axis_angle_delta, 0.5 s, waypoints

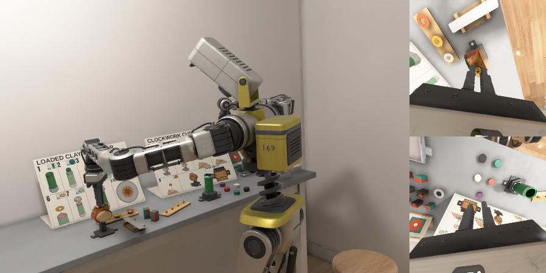R 340 -331 194, 0 1 -100, -14 99 1, 19. L 527 315 130, 0 0 -100, -51 86 0, 13. Base. Camera -629 1310 645, 54 -82 -20, -84 -54 -8

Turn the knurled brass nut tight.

right position: 0.0 0.0 0.0
left position: 0.0 0.0 0.0; rotation: 0.00 0.00 -1.00 60.4; gripper: 0.0
